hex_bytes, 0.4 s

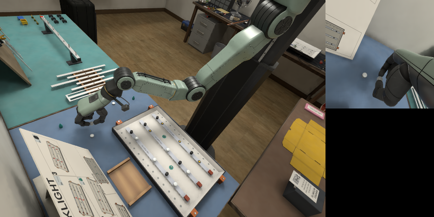R -167 634 457, -4 100 -1, -92 -4 -38, 4, tips 22 38 129, 24 69 131, 8 52 85, -13 49 75. Base. Camera 1469, 17 70 69, 97 -23 0

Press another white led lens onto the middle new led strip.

9BC42176E806810794FB6800800800800800800800800800800800800800800800
